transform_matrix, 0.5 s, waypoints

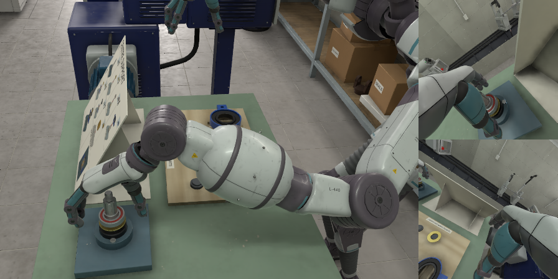R 693 -85 1198, 0 0 -100, 100 0 0, 119, tips 21 -14 152, 30 130 154, 6 130 155. L 932 433 995, 1 2 -100, -100 -2 -1, 111, tips 21 8 153, 30 -124 155, 6 -124 154. Base. Camera 842 1037 1658, -15 -78 -61, -99 14 5
right matrix: 0.000 1.000 -0.001 0.693 1.000 0.000 0.000 -0.085 0.000 -0.001 -1.000 1.198; gripper: 0.119; thumb: 0.021 -0.014 0.152; index: 0.030 0.130 0.154; middle: 0.006 0.130 0.155
left matrix: 0.023 -1.000 0.008 0.932 -1.000 -0.023 0.016 0.433 -0.016 -0.009 -1.000 0.995; gripper: 0.111; thumb: 0.021 0.008 0.153; index: 0.030 -0.124 0.155; middle: 0.006 -0.124 0.154
base: 0.000 0.000 0.000

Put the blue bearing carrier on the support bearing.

right matrix: 0.000 1.000 0.000 0.693 1.000 0.000 0.000 -0.085 0.000 0.000 -1.000 1.198
left matrix: 0.023 -1.000 0.008 0.926 -1.000 -0.022 0.016 0.430 -0.016 -0.009 -1.000 1.077; gripper: 0.112; index: 0.030 -0.123 0.155
